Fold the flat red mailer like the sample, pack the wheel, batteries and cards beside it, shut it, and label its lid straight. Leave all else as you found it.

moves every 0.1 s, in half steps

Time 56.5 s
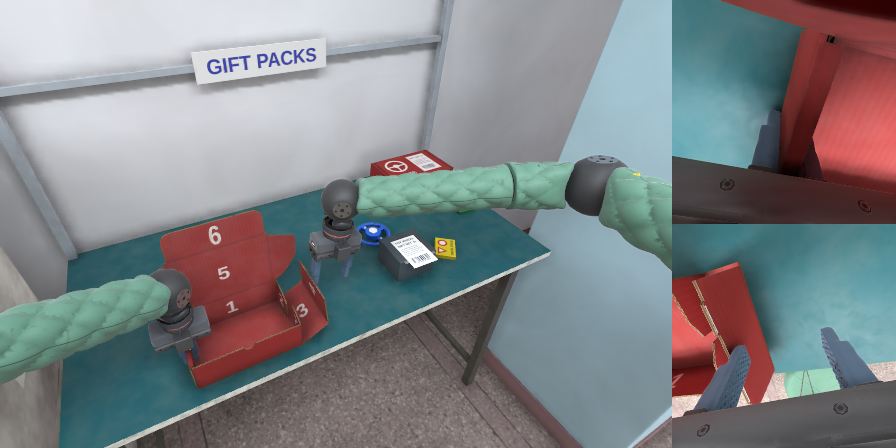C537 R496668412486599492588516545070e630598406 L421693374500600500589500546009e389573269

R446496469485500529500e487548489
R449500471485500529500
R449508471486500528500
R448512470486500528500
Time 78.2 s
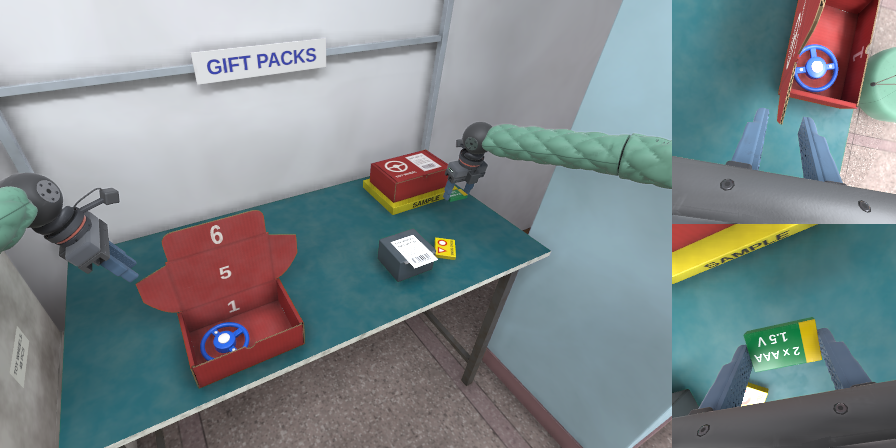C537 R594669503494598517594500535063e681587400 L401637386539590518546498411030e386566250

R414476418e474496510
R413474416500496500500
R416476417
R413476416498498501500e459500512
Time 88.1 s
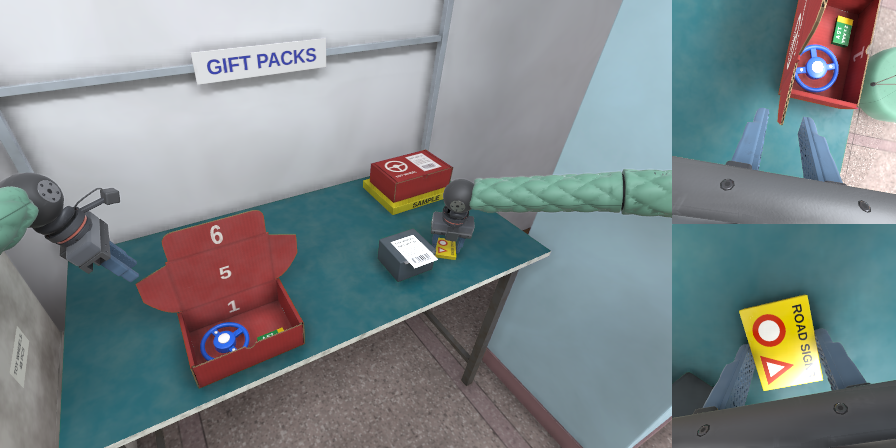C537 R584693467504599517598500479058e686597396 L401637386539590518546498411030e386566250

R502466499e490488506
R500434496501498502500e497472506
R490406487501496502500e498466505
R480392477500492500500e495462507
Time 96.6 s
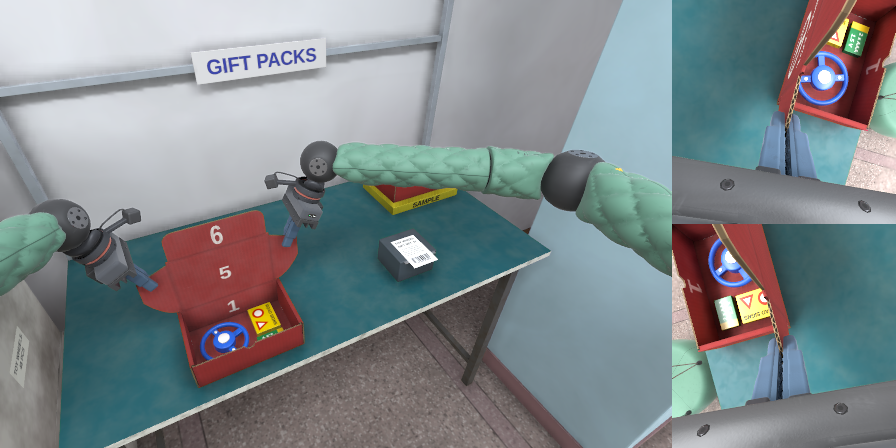C537 R471649421460590484464500593002e619595406 L407649387536590524557499418002e386569249

R510496476505550504500 L517496481508452502500
R507498475505554504500e508490502 L520496482508446502500
R505498476506554506500 L519498485508446502500
R505500476506554506500 L520500486507446501500e500494484
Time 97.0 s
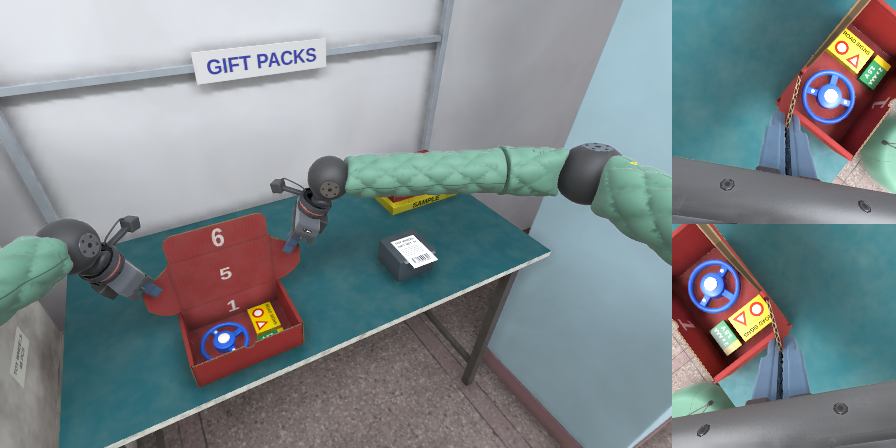C537 R473649416454589506503495600002e625592407 L410649383522588541584505446002e385569238

R503502477503554505500 L520500486507446501500
R502502478504554507500 L521500488509448500500
R499502478504554507500 L522502490509448500500
R497502479502554508500 L522500490509446500500
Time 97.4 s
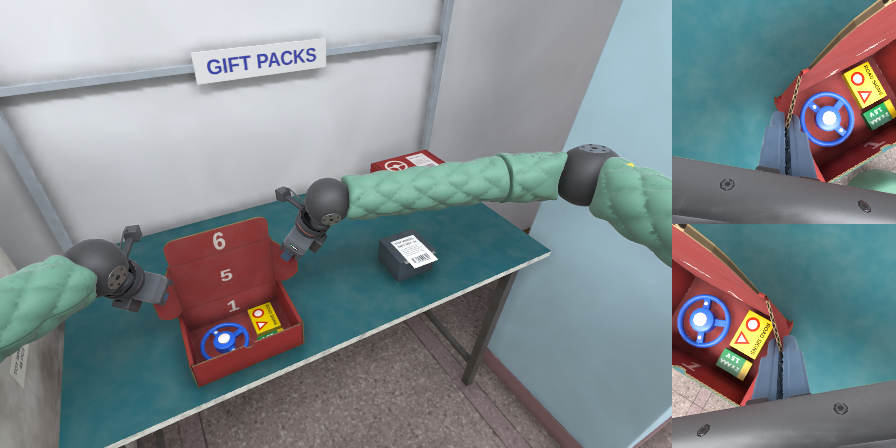C537 R473650411456586527543493590002e623593407 L414650381503585552598506484002e385569233

R497502479503554510500 L523500492511446499500
R495502480503554510500e452528488 L522502494510448497500
R494502481501554511500e446524487 L521500497510448497500
R493502483502554512500e443528484 L522502499511448496500
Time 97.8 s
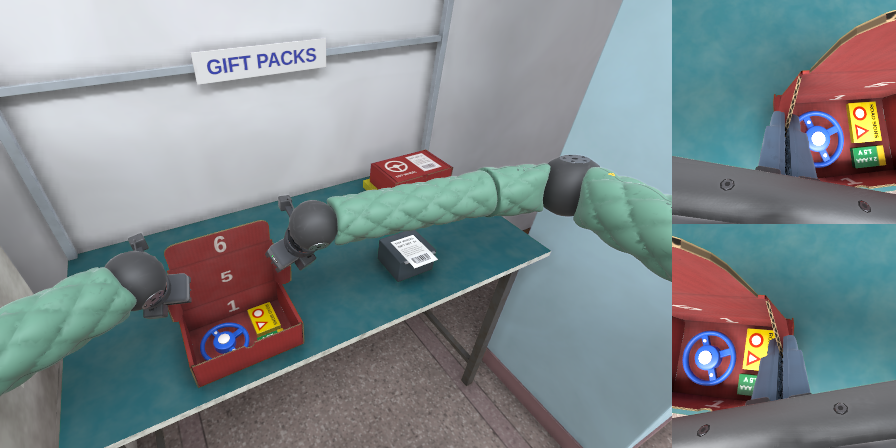C537 R471650407465582546576496565002e614598405 L418650380483581555597504525002e385571235

R495506482505550513500e446536482 L523506496515450498500
R502514476518534520500e466538485 L521514484526466506500
R512522468534520524500e486540487 L521524472538482515500
R517530465542508525500e496540489 L520530466542494522500
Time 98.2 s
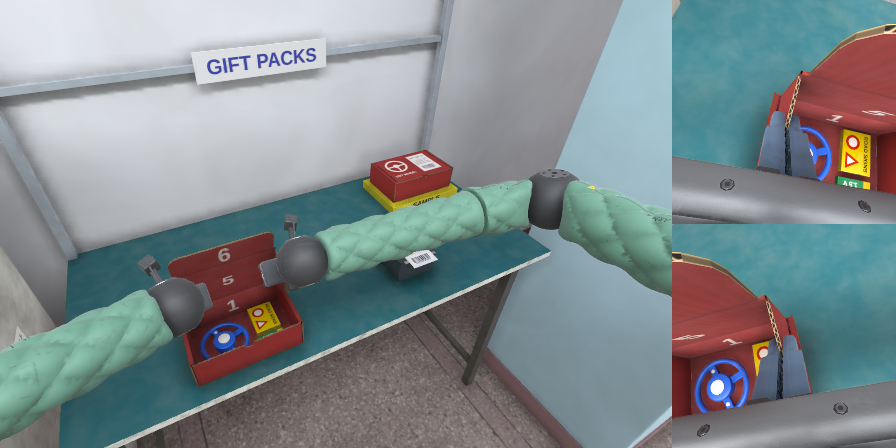C537 R471654402469569565591501542002e608605402 L422654377465568564587498549002e385575236

R519534469543502524500e498542488 L518534467543498524500
R517536474544498521500e495542487 L515536473541500523500
R517540477545498523500e489542485 L512540477542500525500
R514538480542500522500e484542484 L511538480539500524500
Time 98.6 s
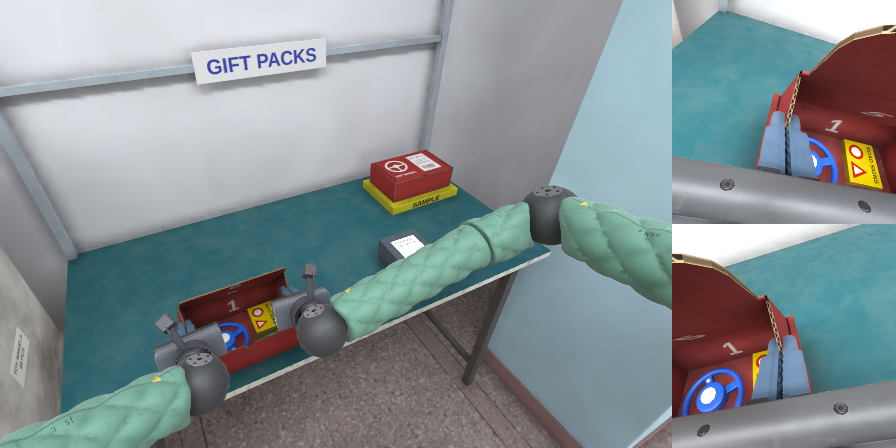C537 R474662396459538583590503543002e609613400 L426662371456536582587497548002e385585234

R512532484536500519514e481538483 L509532483531500519500
R508520491523500512500 L506520490520500511500
R506506494510500506500 L503506494507500505500
R502498496503500501500
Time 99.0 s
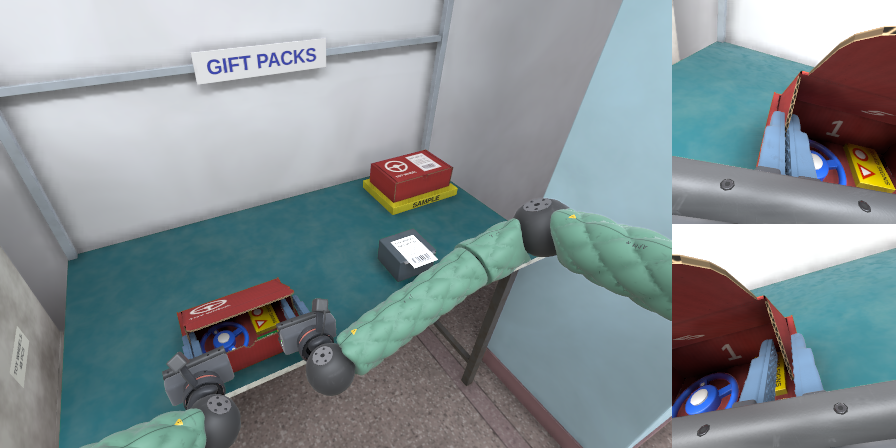C537 R475667394457518588590504544016e607618398 L427667369454517587588497548002e386590237

hold
R516492475501498497500
R540482436502496495500e505498502
R546478439494496490500e513488506
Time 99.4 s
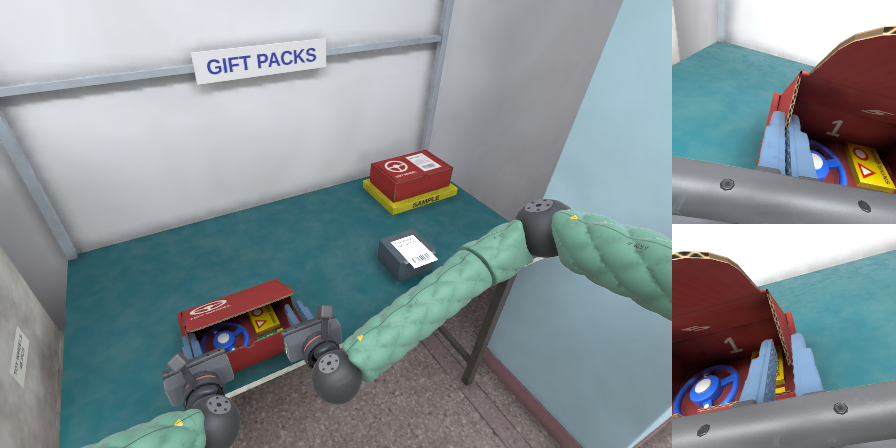C537 R479665387456519588589501545016e608617398 L427667369454517587588498547002e386590237

R534478479480496486500e525482511
R529478507468498479500e539476517
R534472515456498475500e549470518
R538466506449498471500e547464517
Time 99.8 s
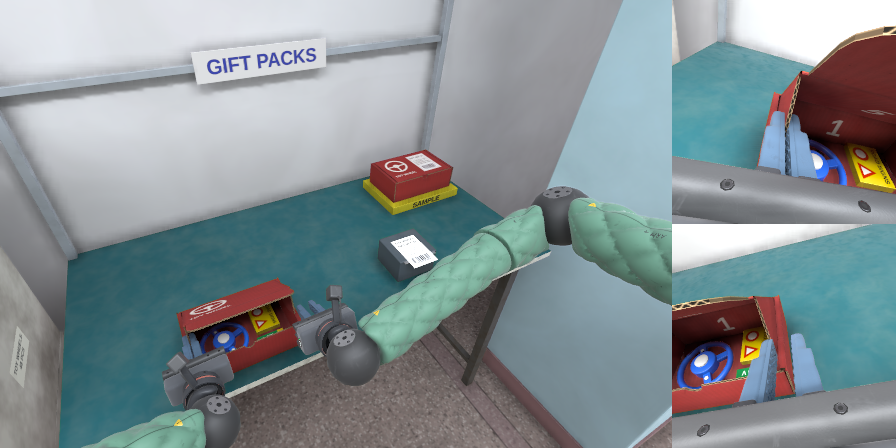C537 R486661385458545579588499547016e617612402 L427667369454517587588498547002e386590237

R539464492448498472540e536464514
R531458473449500474500e515468510
R521450456449502471500e492472507
R498442439449502471500e458482499
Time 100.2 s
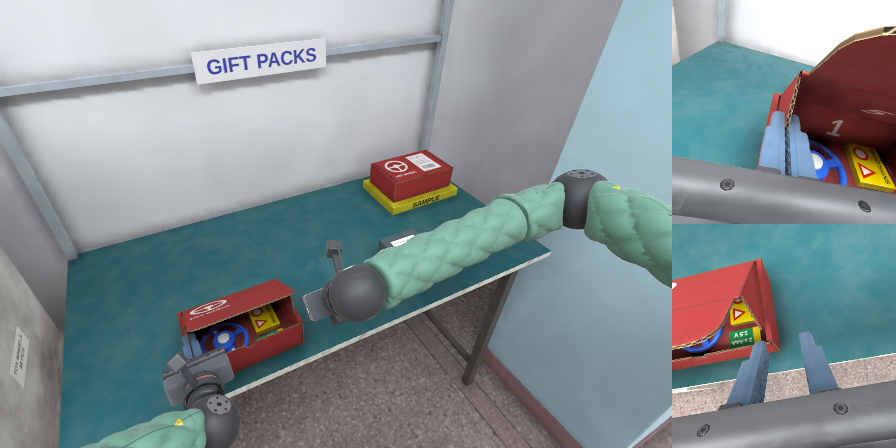C537 R492652380471579554588499548042e622604404 L427667369454517587588498548002e386590237

R473434428449502471500e430486494
R447434431451502475500e404488485
R422444448458502478500
R406462468463502480500
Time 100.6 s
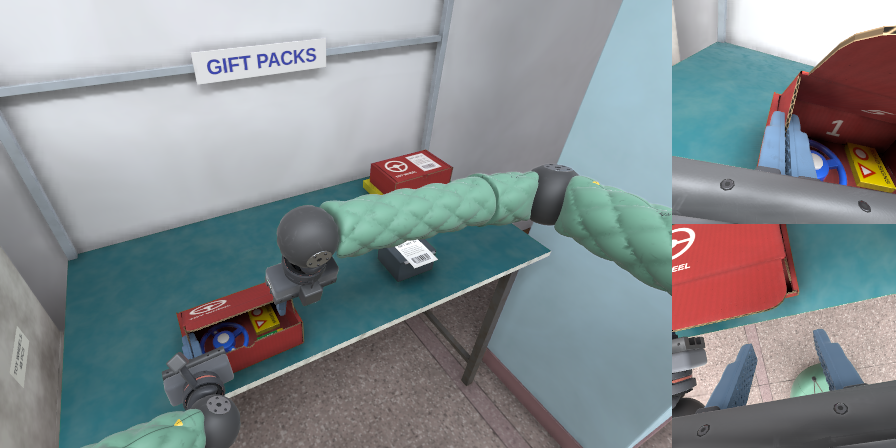C537 R480639367488597522588500547056e603601402 L427667369454517587588498548002e386590237

R401486487470502483500
R409502498474502487500
R430514505482502492500
R458512508491500496500
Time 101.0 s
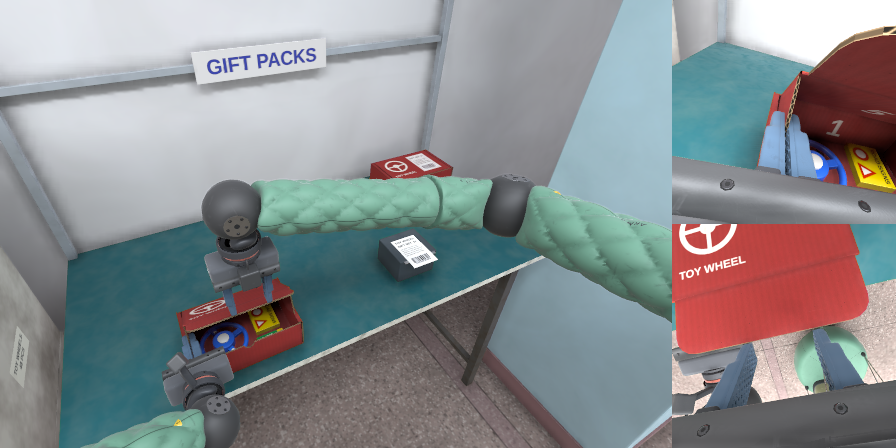C537 R460639366500600502589500545056e583603394 L426667369454517587588498547002e386590237

R487504505
hold
hold
hold
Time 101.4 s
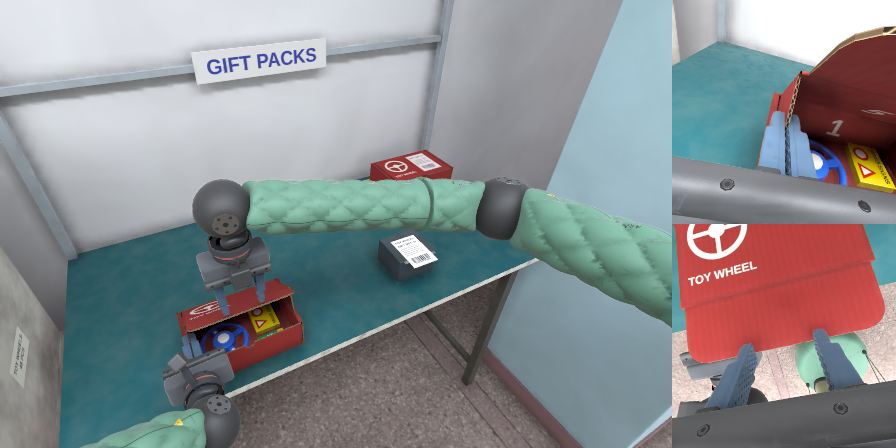C537 R458640367500600501589500546056e581603394 L427667369453517587588498548002e386590237

R501500497
R502512495501500502500 L502498499
R504520491
R503514494501498502500
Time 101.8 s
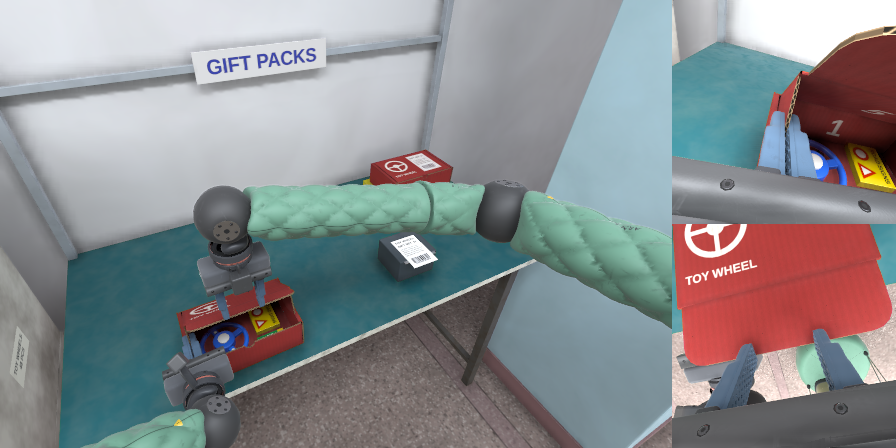C537 R458643366499600501589500546056e581605393 L427667369454517587588498547002e386590237

L502496499500500500514
hold
R503498498
hold
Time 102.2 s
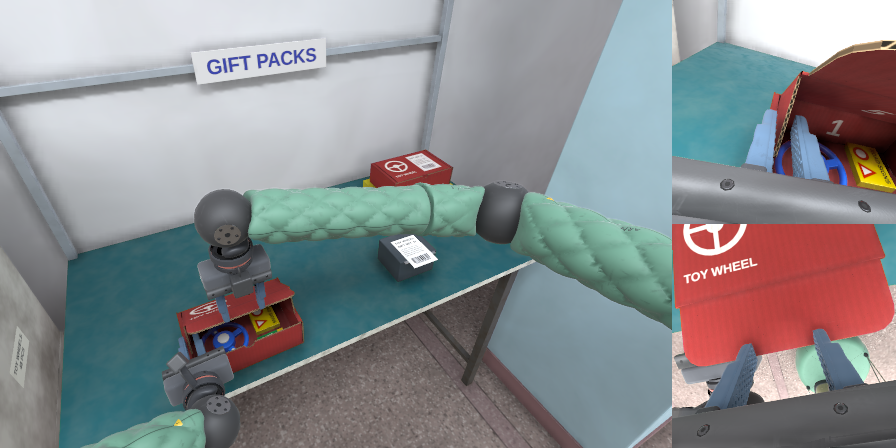C537 R458643366499600501588500547056e581605393 L426667369454517587588498547016e386590237

L507496492
L522488458498502504500
L535480427493504504500e499486450
L516484438482502496500e500476447
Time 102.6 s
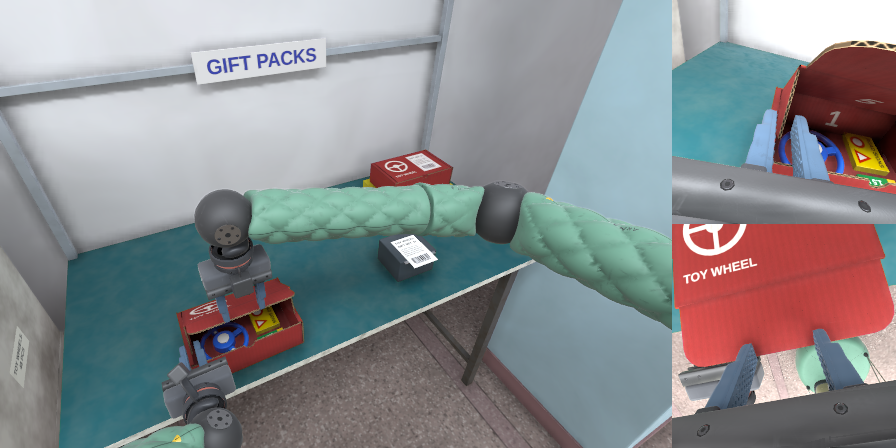C537 R458643366499600501588500547056e581605393 L430665360455519587589500546016e386589230

L486492467470502487500e501466449
Re492494498 L467498478460502481500
L462498478455502477500
L464492481458506475500
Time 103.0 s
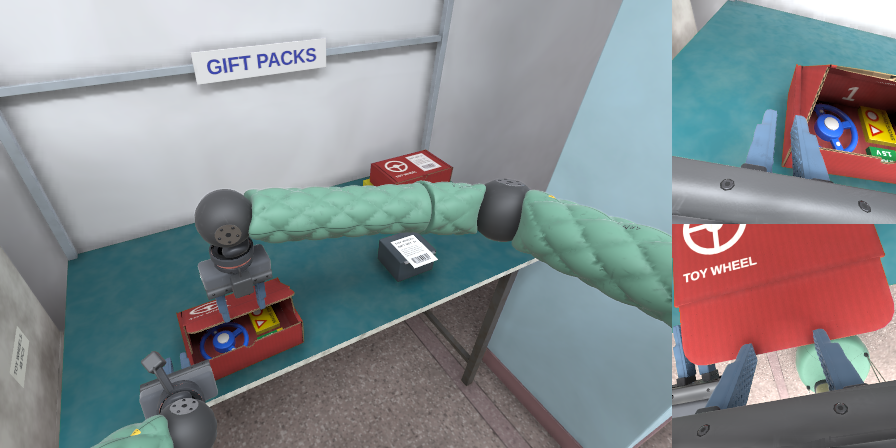C537 R458643366499600501589500547056e581604394 L424665354460548578589502545016e386581217

L467482491463512475500
L472476495468516477540
L475470505476522477540
L478468515485526478540
